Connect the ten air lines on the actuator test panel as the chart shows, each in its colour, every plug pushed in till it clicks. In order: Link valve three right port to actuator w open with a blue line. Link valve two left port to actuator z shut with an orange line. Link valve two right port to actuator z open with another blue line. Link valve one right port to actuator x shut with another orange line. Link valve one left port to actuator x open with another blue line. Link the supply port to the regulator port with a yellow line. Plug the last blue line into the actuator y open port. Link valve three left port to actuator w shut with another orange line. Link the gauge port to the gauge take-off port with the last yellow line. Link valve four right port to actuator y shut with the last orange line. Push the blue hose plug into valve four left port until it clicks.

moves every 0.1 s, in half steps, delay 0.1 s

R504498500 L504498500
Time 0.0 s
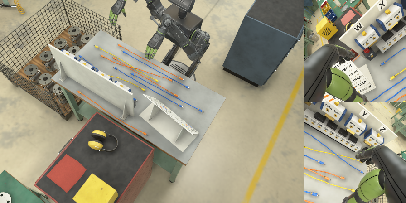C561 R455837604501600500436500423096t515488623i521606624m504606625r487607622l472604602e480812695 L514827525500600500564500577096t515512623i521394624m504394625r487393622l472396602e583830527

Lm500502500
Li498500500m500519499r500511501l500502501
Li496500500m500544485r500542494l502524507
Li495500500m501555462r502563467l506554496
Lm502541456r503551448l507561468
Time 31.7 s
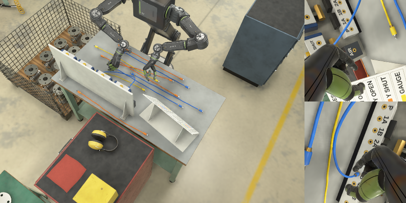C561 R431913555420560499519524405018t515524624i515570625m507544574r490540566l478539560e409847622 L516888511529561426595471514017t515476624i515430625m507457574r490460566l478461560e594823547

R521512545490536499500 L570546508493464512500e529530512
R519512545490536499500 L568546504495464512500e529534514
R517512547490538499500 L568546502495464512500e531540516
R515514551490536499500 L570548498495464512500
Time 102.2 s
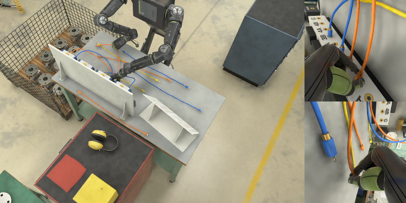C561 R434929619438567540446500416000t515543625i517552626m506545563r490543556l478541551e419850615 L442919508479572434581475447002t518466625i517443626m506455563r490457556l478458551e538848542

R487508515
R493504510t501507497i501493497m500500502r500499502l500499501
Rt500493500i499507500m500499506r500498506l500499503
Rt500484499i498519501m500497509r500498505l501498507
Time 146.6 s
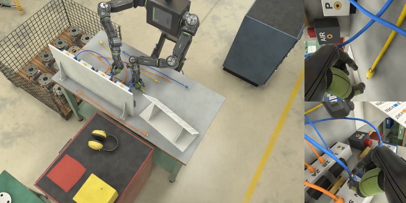C561 R446877515444572460579534449002t515535624i516560625m507545563r490543556l478542551e428825614 L497924514565566464549500587017t515475624i515430626m506456574r490460566l478461559e552875541

R492502492
R495498490
R497496490
R496498494
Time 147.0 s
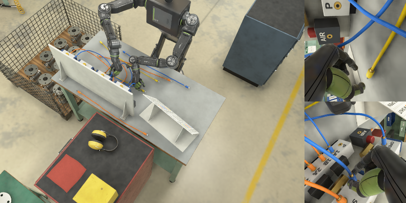C561 R443879513443573462578534447002t515535624i516560625m507545563r490543556l478542551e429827613 L497924514565566464549500587017t515475624i515430626m506456574r490460566l478461559e552875541

hold
hold
R500496500t502515495i502485495
Rt502512496i502488496
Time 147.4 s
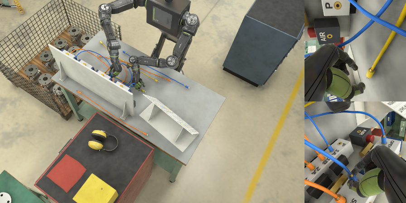C561 R443879512443573461578534448002t515535624i516560625m507545563r490543556l478542551e429827612 L497924514565567464549500587017t515475624i515430626m506456574r490460565l478461559e552875541

Rt502515495i502486495
R502498500t503518494i503483494
Rt503522491i503478491
R500498498t504527488i505474488
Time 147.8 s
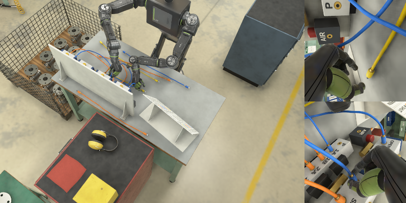C561 R443879512443573461578534448002t515536624i516560625m507545563r490543556l478542551e429827612 L497924514565567464549500587017t515475624i515430626m506456574r490460565l478461559e552875541

R500498496t505530486i506471486
R497496490
R491498485e511496485
R489498483t504529487e511500485
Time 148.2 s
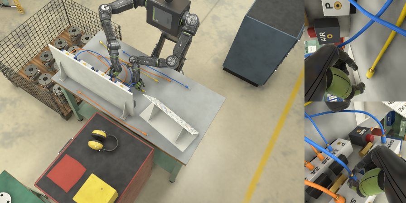C561 R442879511443573462578534448001t515537624i516560625m507545563r490543556l478542551e430827611 L497924514565566463549500587017t515475624i515430626m506456574r490460565l478461559e552875541

R487496481e511504485
R487498483 Le498494498
hold
Rt500529486
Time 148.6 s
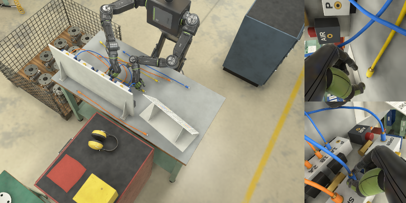C561 R441879509443573462578534448001t517536624i516559625m507545563r490543556l478542551e432827609 L498924514565567463549500587017t515475624i515430626m506456574r490460565l478461559e551874540

hold
Rt500528487i505472487 L502500500
R498498500t499526488i505474488
R502498506t499525489i504475489
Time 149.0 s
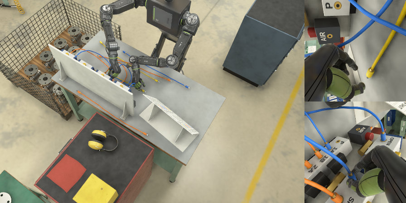C561 R441879508443573462578534448001t517536624i516559625m507545563r490543556l478542551e432827609 L497924514565566463549500587017t515475624i515430626m506456574r490460565l478461559e551874540

R504498506t499524490i504476490
Rt500523490
R504498504i503477490
Rt501522491
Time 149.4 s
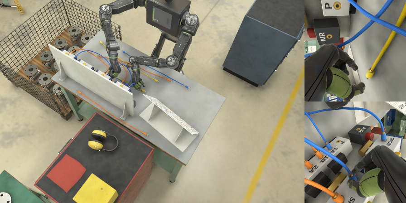C561 R441879509443573462578533448001t515536624i516560625m507545563r490543556l478542551e431827610 L497924514565566464549500587017t515475624i515430626m506456574r490460566l478461559e551874540

Rt500516494i501482493m500500499
Rt502517494i493483493
Rt505519493i494481492
Rt508521492i501478491
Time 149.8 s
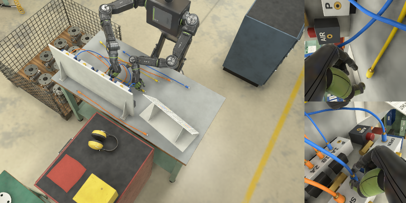C561 R442880510443573462578534447001t510537623i518559626m507545562r490543556l478542551e430827611 L497924514565566463549500587017t515475624i515430626m506456574r490460565l478461559e551874540

hold
Rt508522491i498478490
Rt504520492i490485493
hold
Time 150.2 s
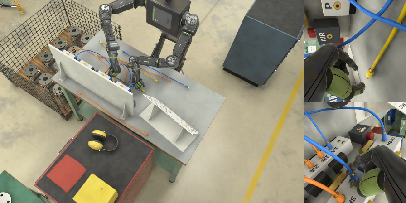C561 R441880510443573462578534447000t512539623i525555625m507545562r490543556l478542551e430827611 L497924514565566463549500587017t515475624i515430626m506456574r490460566l478461559e551874540

Ri497481491
hold
R502490492
R502492492t504520492
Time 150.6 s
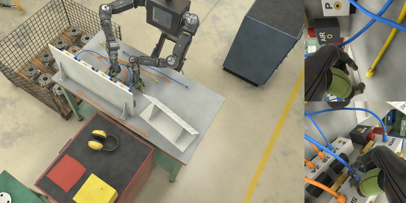C561 R441880510443573462578534447000t514538623i525554625m507545562r490543556l478542551e430827611 L497924514565566463549500587017t515475624i515430626m506456574r490460566l478461559e551874540

R501492490t503516494i494485493m500499502r500500501l500500501
R501492488t502503498i492496497m500499505r500499502l501499504
Rt502490501i493509500m500499510r500498505l501498507
Rt501486501i496515501m500500508r500498508l500498504
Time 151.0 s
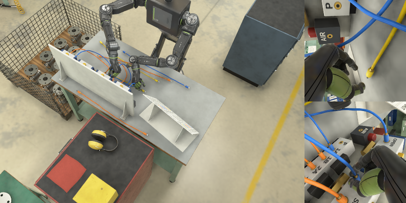C561 R441881510443573463578534448000t515537623i518555624m507544566r490542558l478541553e431827610 L497924514565566463549500587017t515475624i515430626m506456574r490460565l478461559e551874540

R502482496t499486501i497514501m500500506
R503480514m500500503r500499505l500500502
R500466530498506500500t500497500i499502500r500500502
R497454546494512500500t500501500
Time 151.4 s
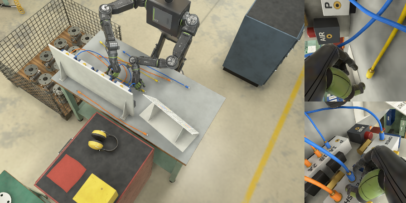C561 R441877509443573462578533447019t515523624i515571626m507544574r490540566l478540557e430826611 L497924514565567464549500587017t515475624i515430626m506456574r490460565l478461559e552874540

R492454566492522500500t500501500i500498500l500500501
R489462586490530499500
R484480597488536501500
R480498603488538501500
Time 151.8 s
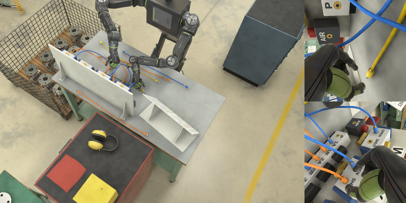C561 R438868525437570468567529432018t515524624i515570626m507544574r490540566l478540559e424820623 L497924514565566464549500587017t515475624i515430626m506456574r490460565l478461559e552874540

R478512603488536499500l501499501
R474522603488538499500e476512577
R470530600488538499500
R469532596486538499500
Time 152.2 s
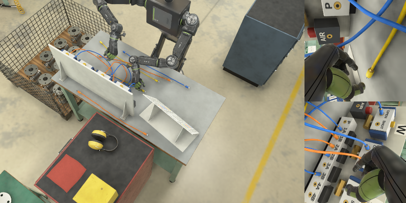C561 R432872548429568479546522414018t515524624i515570626m507544574r490540566l479539560e417822640 L497924514565566464549500587017t515475624i515430626m506456574r490460565l478461559e551874540

R467538592488538499500
R463542590488538501500
R461544588488536501500
R457548586488536501500
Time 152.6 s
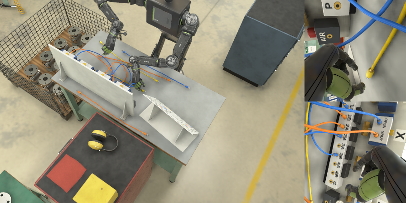C561 R423880568426567493520512403018t515524624i515570626m507544574r490540566l479539560e414829656 L497924514565566464549500587017t515475624i515430626m506456574r490460565l478461559e552874540

R453550581488536501500
R449552579488536499500e509524557
R446556575490532499500e511518555
R442558571492524502500e513514557
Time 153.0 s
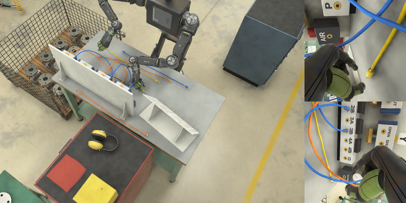C561 R412892586426567507493503400018t515524624i515570626m507544574r490540566l479539560e415836671 L497924514565566464549500587017t515475624i515430626m506456574r490460565l478461559e552874540

R440560567496514502500
R438564563498506500500
R439568555500502500500
R443570543
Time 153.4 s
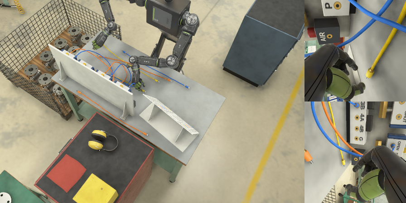C561 R398906600427567512484500401018t515524624i515570626m507544574r490540566l479539560e418838683 L497924514565566464549500587017t515475624i515430626m506456574r490460565l478461559e552874540

R449566519
R455558489
R454542459
R447524437
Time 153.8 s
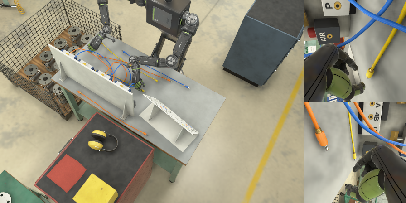C561 R386920601427567512484500401018t515524624i515570626m507544574r490540566l479539560e418841683 L497924514565566464549500587017t515475624i515430626m506456574r490460565l478461559e552874540

R442510429e484508425
R438500426e486502421
R438496428
R438498430
